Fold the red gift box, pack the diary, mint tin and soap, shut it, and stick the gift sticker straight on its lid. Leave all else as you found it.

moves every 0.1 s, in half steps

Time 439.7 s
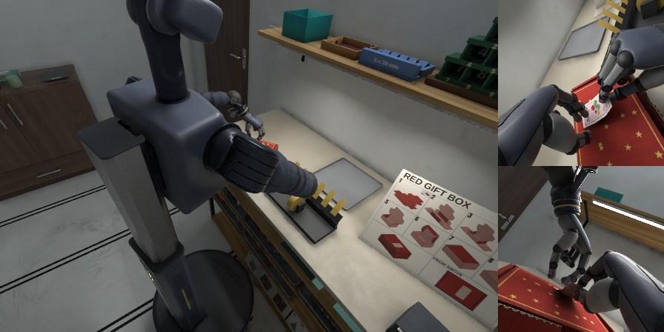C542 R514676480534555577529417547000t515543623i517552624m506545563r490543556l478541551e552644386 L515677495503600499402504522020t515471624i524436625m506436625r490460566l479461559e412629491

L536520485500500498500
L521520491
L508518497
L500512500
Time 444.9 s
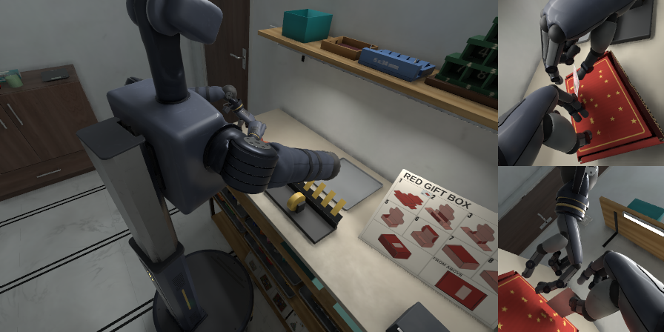C542 R516662486524570567506430571013t515528624i515567625m507544575r490540566l478539559e566625389 L502674498490599502403490522020t515471624i524436625m506436625r490460566l479461559e406624493

hold
hold
R500510500502500498500
R498520500503500495500
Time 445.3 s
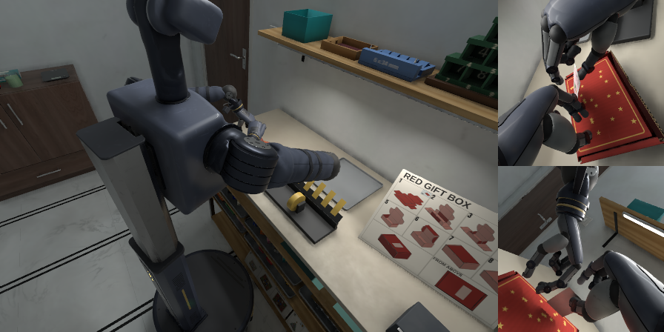C542 R516662486524570567506430571013t515527624i515567625m507544575r490540566l478539559e566626389 L502674498490599502403490522020t515471624i524436625m506436625r490460566l479461559e406624493

R497526494
R496526488t500499501
R494530485
R493532483e493512495
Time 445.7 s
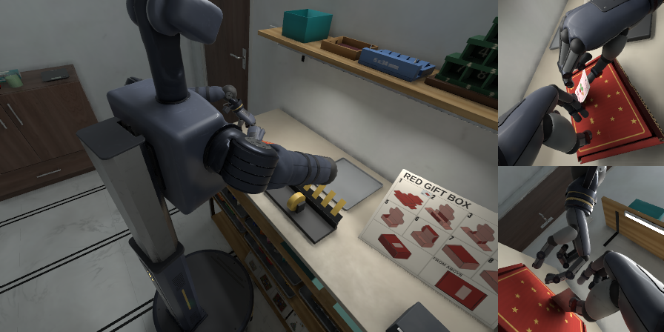C542 R515668484525569568504429570014t515526625i515567625m507544575r490540566l478539559e564630387 L502674498490599502403490522020t515471624i524436625m506436625r490460566l479461559e406624493

R494532485
R494532487
R494530489t500501500
R497524492
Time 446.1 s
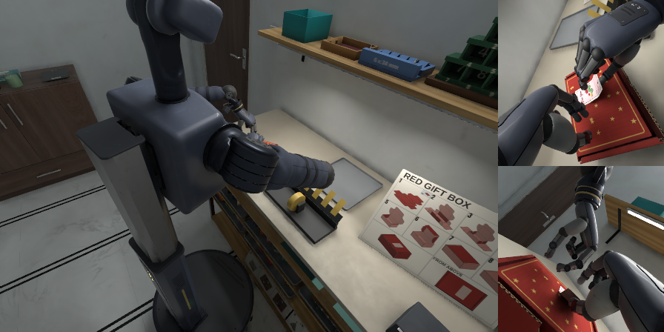C542 R514675481525569568504429570014t515526625i515567625m507544575r490540566l478539559e562633386 L502674498490599502403490522020t515471624i524436625m506436625r490460566l479461559e406623493

R497518494
R499512496
R500506498t500500499 L500500500
hold
